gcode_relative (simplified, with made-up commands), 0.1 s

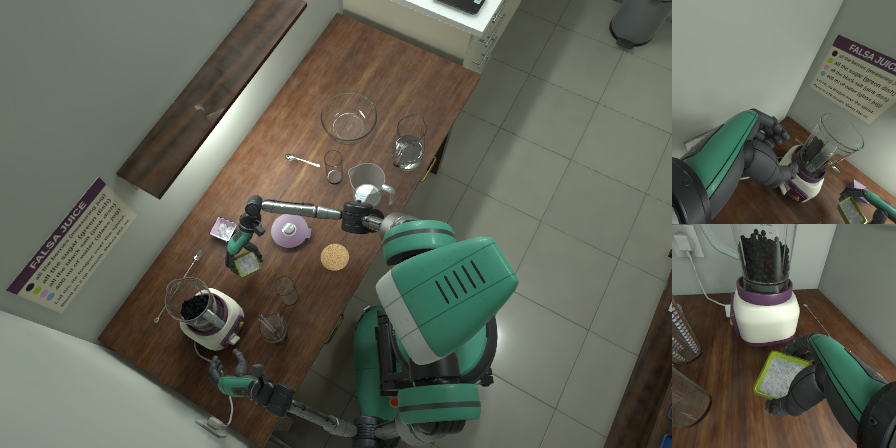R 567 -294 82, -21 47 -86, 92 40 0, 68, tips 15 4 124, 21 88 125, 4 85 125, -12 84 122, -28 84 109. L 576 44 334, 29 -79 -54, -94 -34 0, 38, tips 15 -20 124, 21 -73 126, 4 -74 126, -13 -74 122, -28 -76 110. Base. Camera 237 266 1794, 1 -37 -93, -100 6 -4

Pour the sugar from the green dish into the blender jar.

T1 G91 G1 X0.0 Y0.0 Z0.0 A0.0 B0.0 C0.0 S52.9
